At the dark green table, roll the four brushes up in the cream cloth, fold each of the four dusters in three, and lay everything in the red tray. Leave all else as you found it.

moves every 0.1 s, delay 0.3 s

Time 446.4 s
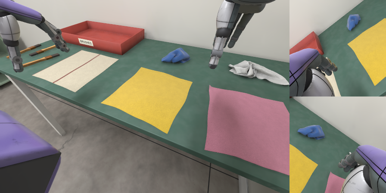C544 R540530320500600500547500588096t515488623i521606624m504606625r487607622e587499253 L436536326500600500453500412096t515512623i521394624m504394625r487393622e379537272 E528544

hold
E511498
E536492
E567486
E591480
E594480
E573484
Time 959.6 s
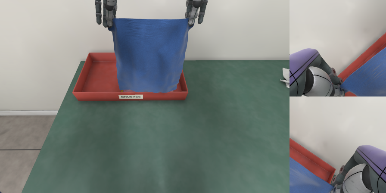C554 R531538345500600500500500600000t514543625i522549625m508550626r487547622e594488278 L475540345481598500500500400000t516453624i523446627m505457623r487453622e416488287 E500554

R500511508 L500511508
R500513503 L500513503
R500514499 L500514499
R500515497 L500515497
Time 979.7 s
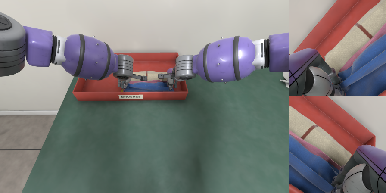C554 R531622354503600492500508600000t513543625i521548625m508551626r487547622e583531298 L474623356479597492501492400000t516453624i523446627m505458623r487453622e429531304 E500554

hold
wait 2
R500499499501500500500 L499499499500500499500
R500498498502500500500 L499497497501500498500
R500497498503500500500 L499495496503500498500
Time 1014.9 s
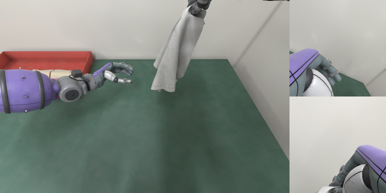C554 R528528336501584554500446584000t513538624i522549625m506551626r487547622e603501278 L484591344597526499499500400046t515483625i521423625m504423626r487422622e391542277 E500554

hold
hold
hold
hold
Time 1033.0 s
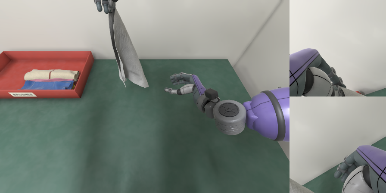C554 R524590331420544541545499589046t515516625i521577625m504578625r488578622e612536271 L476533350472591529531537413000t515452623i522446627m505455624r487453621e432476285 E500554

hold
hold
hold
hold
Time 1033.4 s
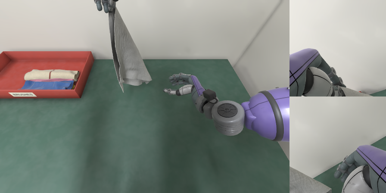C554 R523591331420544541545499589046t515516625i521577625m504578625r488578622e612536272 L476533350471591529532538413000t515452623i522446627m505455624r487453621e432476285 E500554

hold
hold
hold
hold
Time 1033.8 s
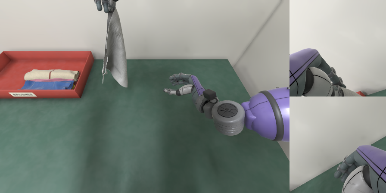C554 R523591331420544541545499589046t515516625i521577625m504578625r488578622e612536272 L476533350471591529532538413000t515452623i522446627m505455624r487453621e432476285 E500554

hold
hold
hold
hold
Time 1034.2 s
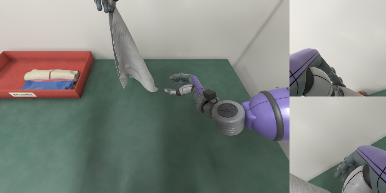C554 R523591331420544541545499589046t515516625i521577625m504578625r488578622e612536272 L476533350471591529532538413000t515452623i522446627m505455624r487453621e432476285 E500554

hold
hold
hold
hold
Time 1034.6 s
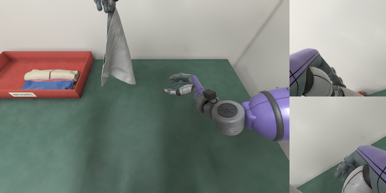C554 R523591331420544541545499589046t515516625i521577625m504578625r488578622e612536272 L476533350471591529532538413000t515452623i522446627m505455624r487453621e432476285 E500554

hold
hold
hold
hold
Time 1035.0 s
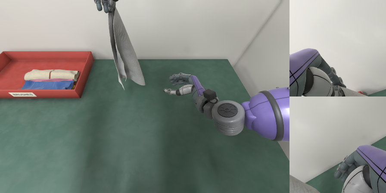C554 R523591331420544541545499589046t515516625i521577625m504578625r488578622e612536272 L476533350471591529532538413000t515452623i522446627m505455624r487453621e432476285 E500554

hold
hold
hold
hold
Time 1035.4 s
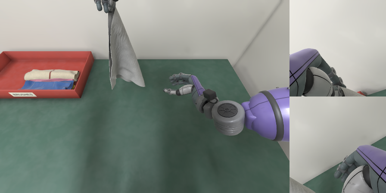C554 R523591331420544541545499589046t515516625i521577625m504578625r488578622e612536272 L476533350471591529532538413000t515452623i522446627m505455624r487453621e432476285 E500554

hold
hold
hold
hold
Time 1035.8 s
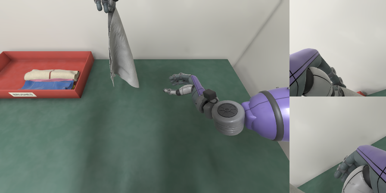C554 R523591331420544541545499589046t515516625i521577625m504578625r488578622e612536272 L476533350471591529532538413000t515452623i522446627m505455624r487453621e432476285 E500554

hold
hold
hold
hold
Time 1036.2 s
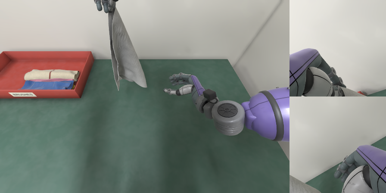C554 R523591331420544541545499589046t515516625i521577625m504578625r488578622e612536272 L476533350471591529532538413000t515452623i522446627m505455624r487453621e432476285 E500554

hold
hold
hold
hold
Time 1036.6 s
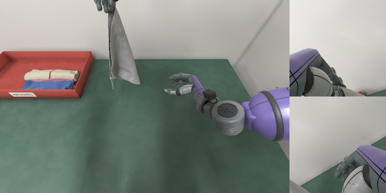C554 R523591331420544541545499589046t515516625i521577625m504578625r488578622e612536272 L476533350471591529532538413000t515452623i522446627m505455624r487453621e432476285 E500554

hold
hold
hold
hold
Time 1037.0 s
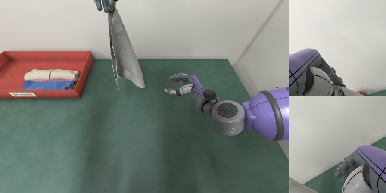C554 R523591331420544541545499589046t515516625i521577625m504578625r488578622e612536272 L476533350471591529532538413000t515452623i522446627m505455624r487453621e432476285 E500554

R494500500500503501500 L500500502501499501500e501503503
R488501500500506501500 L500501504503497502500e503506507
R481503499501508501500 L499501506505495503500e506509510
R478503499501510501500 L499501507507494504500
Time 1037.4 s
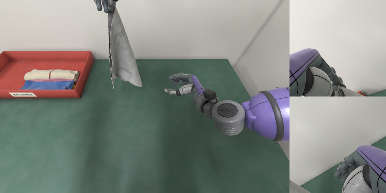C554 R523591331420544541545499589046t515516625i521577625m504578625r488578622e612536272 L476533350471591529532538413000t515452623i522446627m505455624r487453621e432476285 E500554

R476503499501511502500 L499501507507494505500
R475502499502511502500 L500500507508494505500
R475503499502511502500 L500501507508494505500
R475503499501511501500 L499501508507494505500
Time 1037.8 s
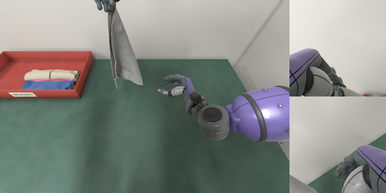C554 R516591331425542551556499583046t515516625i521577625m504578625r488578622e602543283 L476534353465587534536546419000t515452623i522446627m505455624r487453621e436479288 E500554

R475502499501511501500e465531512 L499501508507494504500
R475502499501510502500e466536505 L499501507507494504500
R476503499502510502500e466537501 L499501507507494505500
R476503499502511502500e464535499 L500501508508494505500
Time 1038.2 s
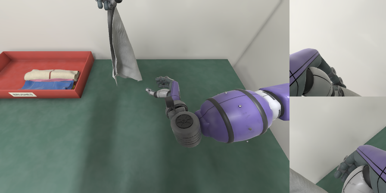C554 R505592331433539564569499573046t515516625i521577625m504578625r488578622e587554291 L475533356455580539539557427000t515452623i522446627m505455624r487453621e443480291 E500554

R477502499501510502500e465531496 L499501507507495504500
R480502499501509501500e469527493 L499501506506496504500
R485502499501507501500e476521493 L499501504504496503500
R490501499501505501500e484514494 L500500503503497502500
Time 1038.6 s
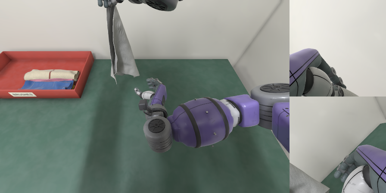C554 R497593331442536573578500563046t515516625i521577625m504578625r488578622e576566291 L474533359448574543541566436000t515452623i522446627m505455624r487453621e448482293 E500554

R495500500e492507497
hold
hold
hold
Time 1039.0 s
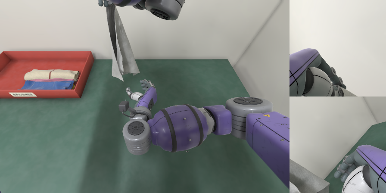C554 R490594331449535579584500554046t515516625i521577625m504578625r488578622e565575288 L474534361442568545541571443000t515452623i522446627m505455624r487453621e453484294 E500554

hold
hold
hold
hold
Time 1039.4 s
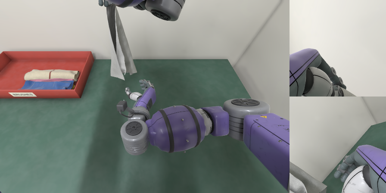C554 R490594331449534579584500554046t515516625i521577625m504578625r488578622e565575288 L474534361442568545541572443000t515452623i522446627m505455624r487453621e453484294 E500554

hold
hold
hold
hold
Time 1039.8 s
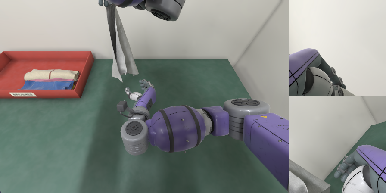C554 R490594331449534579584500554046t515516625i521577625m504578625r488578622e565575288 L474534361442568545541572443000t515452623i522446627m505455624r487453621e453484294 E500554

hold
hold
hold
hold
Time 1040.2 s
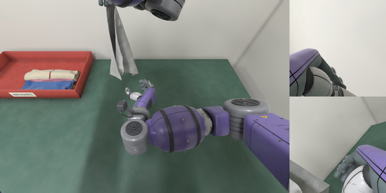C554 R490594331449534579584500554046t515516625i521577625m504578625r488578622e565575288 L474534361442568545541571443000t515452623i522446627m505455624r487453621e453484294 E500554

hold
hold
hold
hold
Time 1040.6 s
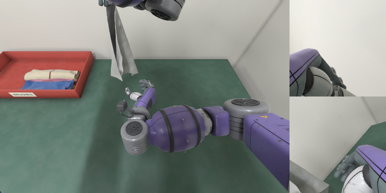C554 R490594331449534579584500554046t515516625i521577625m504578625r488578622e565575288 L474534361442568545541571443000t515452623i522446627m505455624r487453621e453484294 E500554

hold
hold
hold
hold
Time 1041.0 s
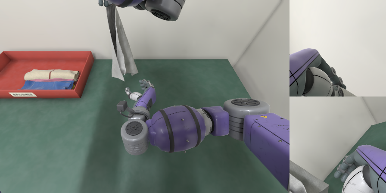C554 R490594331449534579584500554046t515516625i521577625m504578625r488578622e565575288 L474534361442568545541571443000t515452623i522446627m505455624r487453621e453484294 E500554

hold
hold
hold
hold
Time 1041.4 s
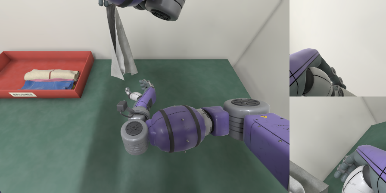C554 R490594331449534579584500554046t515516625i521577625m504578625r488578622e565575288 L474534361442568545541571443000t515452623i522446627m505455624r487453621e453484294 E500554

hold
hold
hold
hold
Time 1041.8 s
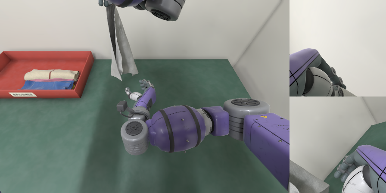C554 R490594331449534579584500554046t515516625i521577625m504578625r488578622e565575288 L474534361442568545541571443000t515452623i522446627m505455624r487453621e453484294 E500554

hold
hold
hold
hold
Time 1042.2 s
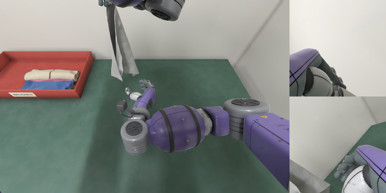C554 R490594331449534579584500554046t515516625i521577625m504578625r488578622e565575288 L474534361442568545541571443000t515452623i522446627m505455624r487453621e453484294 E500554

hold
hold
hold
hold
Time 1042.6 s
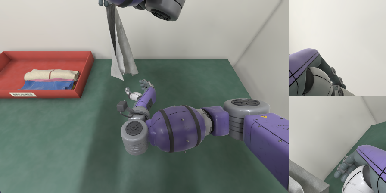C554 R490594331449534579584500554046t515516625i521577625m504578625r488578622e565575288 L474534361442568545541571443000t515452623i522446627m505455624r487453621e453484294 E500554

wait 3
R498497503t500503500i500498500m500498500r500498500
R497494507t500505500i500495500m500493500r500495500e499503498
R495490511501500500500t500505500i500495500m500490500r500495500e498505496
R495488512502500501500t500505500i500495500m500496500r500495500e497507495
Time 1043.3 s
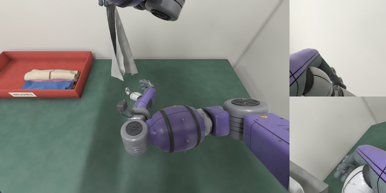C554 R490594331449534579584500554046t515517625i521577625m504578625r488578622e565575288 L474534361442568545541571443000t515452623i522446627m505455624r487453621e453484294 E500554

R494486513t500505500i500495500m500496500r500495500e496506496
R495486514t500504500i500495500r500496500e496507496
R495487513501500500500t500507498i500496499e495507495
R495489511t500502500i500499500e495508495
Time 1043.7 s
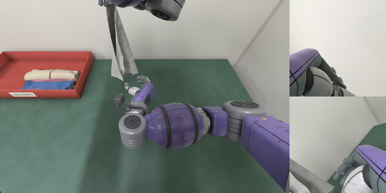C554 R488590335449533579584500554034t515522625i521572625m504570625r488572622e564577287 L474534361442568545541572443000t515452623i522446627m505455624r487453621e453484294 E500554

R496491508501500501500e495506495
R498494506501500501500e497505496
Rt500499500
hold
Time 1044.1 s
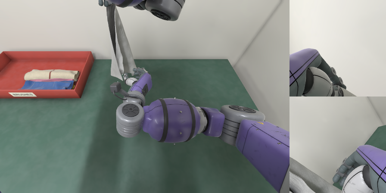C554 R486584341449532580584500554025t515528624i521567625m504568625r488568622e561580285 L474534361442568545541571443000t515452623i522446627m505455624r487453621e453484294 E500554

hold
R498498500
R497496501e496504497
R495494503e494506496
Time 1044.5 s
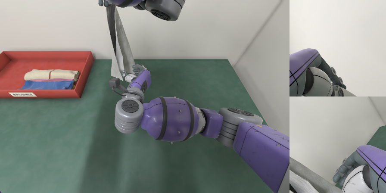C554 R486583342449531580584500554026t515526624i521568625m504568625r488568622e561581284 L474534361442568545541571443000t515452623i522446627m505455624r487453621e453484294 E500554

R494495504501499500500e493505496
R495496507e494504497
R496499509e494504497
R496500510e493504497
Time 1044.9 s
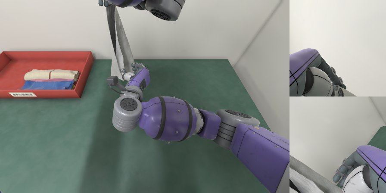C554 R484581343448531580584500554027t515526624i521568625m504567625r488568622e558583283 L474534361442568545541571443000t515452623i522446627m505455624r487453621e453484294 E500554

R496501509e494504497
R497504508
R497507506
R498508504
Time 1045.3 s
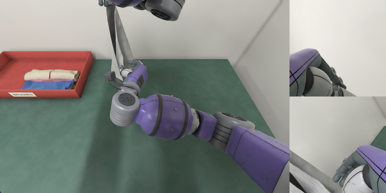C554 R482581347448531580584500555027t515526624i521568625m504567625r488568622e556584282 L474534361442568545541571443000t515452623i522446627m505455624r487453621e453484294 E500554

R499510501
R500509499
R501508499
R501506499
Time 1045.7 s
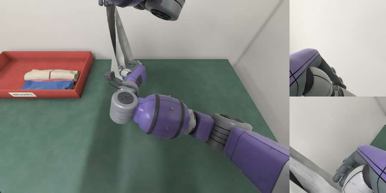C554 R481584349448530580584500555027t515526624i521568625m504567625r488568622e555585281 L474534361442568545541571443000t515452623i522446627m505455624r487453621e453484294 E500554

R501505499
hold
hold
hold
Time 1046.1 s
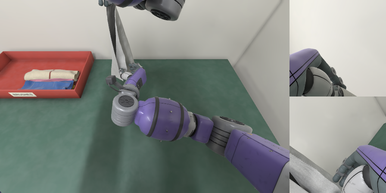C554 R481587348448530580584500555027t515526624i521568625m504567625r488568622e555586280 L474534361442568545541571443000t515452623i522446627m505455624r487453621e453484294 E500554

hold
Rt500502500i500497500m500498500r500498500
Rt500505500i500495500m500496500r500495500
Ri500495500m500496500r500495500
Rt500504500i500494500m500496500r500495500
Rt500504500i500494500m500495500r500495500
Rt500504500i500494500r500495500
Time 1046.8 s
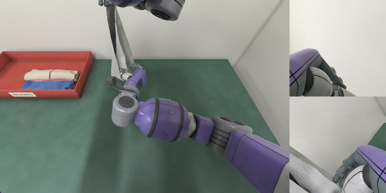C554 R481587348448530580584500555022t515528624i521565626m504566625r488566622e556586280 L474534361442568545541571443000t515452623i522446627m505455624r487453621e453484294 E500554

Rt500504500i500494500m500495500r500495500
Rt500504500i500494500m500495500r500495500
Rt500504500i500494499m500495500r500495500
Rt500505500i500493499m500495500r500494500
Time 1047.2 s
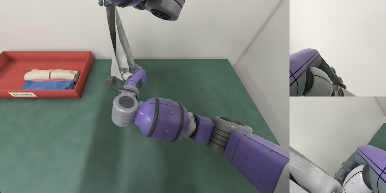C554 R481587348448530580584500555010t515533624i521558626m504560625r488559622e556586280 L474534361442568545541571443000t515452623i522446627m505455624r487453621e453484294 E500554

Rt500505500m500495500r500494500
Rt500506500i500495499m500495500r500494500
Rt500507500m500495500
Rt500510497i499494498m500498499
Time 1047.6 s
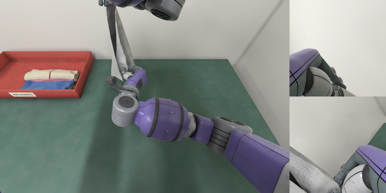C554 R481587348448530580584500555001t515537625i521552626m504554625r488553622e556586280 L474534361442568545541571443000t515452623i522446627m505455624r487453621e453484294 E500554

Rt502526489i498485493m501494496
Rt505539480i497477489m501490494
Rt506543476i498474487m501489494
hold
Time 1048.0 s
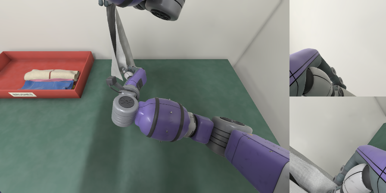C554 R481587348448530580584500555000t515538626i521551626m504549625r487547622e556586280 L474534361442568545541571443000t515452623i522446627m505455624r487453621e453484294 E500554

hold
hold
hold
hold
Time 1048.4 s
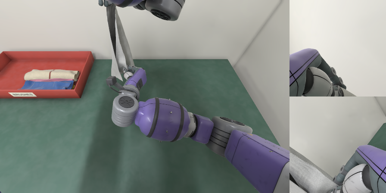C554 R481587348448530580584500555000t514541625i521551626m503547624r488547622e556586280 L474534361442568545541571443000t515452623i522446627m505455624r487453621e453484294 E500554

hold
hold
Re501494506
R499500500e504484516
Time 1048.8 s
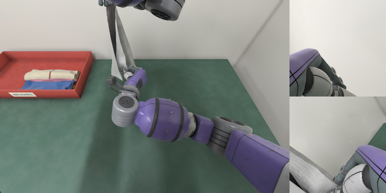C554 R481587348448530580584499555000t514541625i522551626m503547624r488547622e556586280 L474534361442568545541571443000t515452623i522446627m505455624r487453621e453484294 E500554

Re505475524
Re505471526
Re503470524
Re500469523
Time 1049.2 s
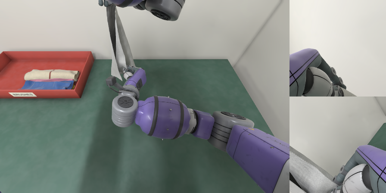C554 R481587348448530580584499555000t514541625i522551626m503547624r488547622e557580286 L474534361442568545541572443000t515452623i522446627m505455624r487453621e453484294 E500554

R501500500e500471520
R504500499502497500500e508485509 L500501499499501500500
R508499498505493500500 L500500498499502500500
R514499498508489501500 L501501497498503500500
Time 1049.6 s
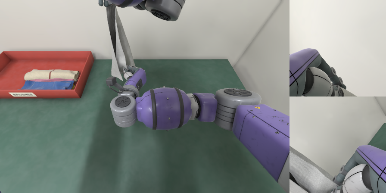C554 R482587348448530580584499554000t514541625i522551626m503547624r488547622e557568295 L474534361442568545541571443000t515452623i522446627m505455624r487453621e453484294 E500554

R517498498510486501500 L501501497497503500500
R518498498511485501500 L501501497496503499500
R519496498512485500500 L500501496496503499500
R518495499511485499500e534485492 L500501495496504500500
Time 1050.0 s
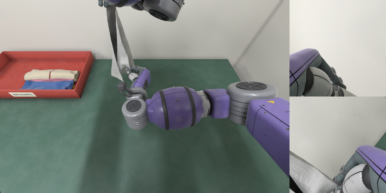C554 R485586348439523576577495563000t514541625i522550626m503547624r488547622e564566295 L474534360444569545539570440000t515452623i522446627m505455624r487453621e451483294 E500554

R519495499510484498500e534481492 L500501495496504500500
R519494500508484496500 L501501496496504499500
R519493500506484494500 L501502496495504499500e489501500
R518491501505483493500 L501502496495504500500e488503501
